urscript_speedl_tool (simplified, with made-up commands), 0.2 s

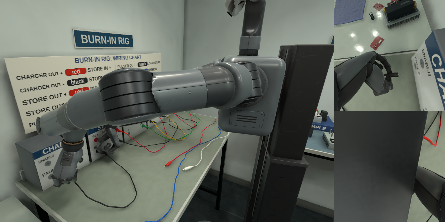R -306 457 711, -63 67 -40, 64 74 23, 0, tips 14 37 107, 25 56 109, 6 45 63, -14 43 56. L -350 434 526, -15 86 49, 13 -48 87, 0, tips 15 -35 108, 25 -55 109, 6 -45 63, -14 -43 56. Base. Camera 495, 0 33 94, 100 0 0

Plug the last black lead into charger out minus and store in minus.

right: speedl(in_tool([0.010, 0.007, -0.005, -0.57, 0.28, -0.21]), a=5)
right: rq_move(255)
right: set_thumb([0.000, 0.000, 0.000])
right: set_index([0.000, 0.000, 0.000])
right: set_middle([0.000, 0.000, 0.000])
right: set_ring([0.000, 0.000, 0.000])
left: speedl(in_tool([0.000, 0.000, 0.000, 0.00, 0.00, 0.00]), a=5)
left: rq_move(255)
left: set_thumb([0.000, 0.000, 0.000])
left: set_index([0.000, 0.000, 0.000])
left: set_middle([0.000, 0.000, 0.000])
left: set_ring([0.000, 0.000, 0.000])
set_base([-0.001, 0.000, 0.00])
